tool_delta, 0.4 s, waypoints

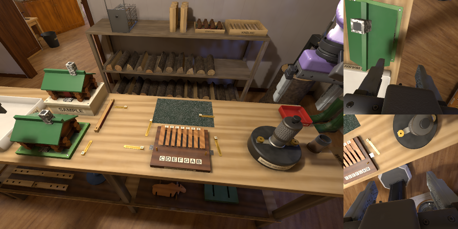R 341 280 320, 0 100 0, 95 0 -32, 94. L -567 365 330, 1 100 0, -10 0 -99, 60. Base. Camera 1489, 0 73 69, 100 0 0

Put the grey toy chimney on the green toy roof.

done
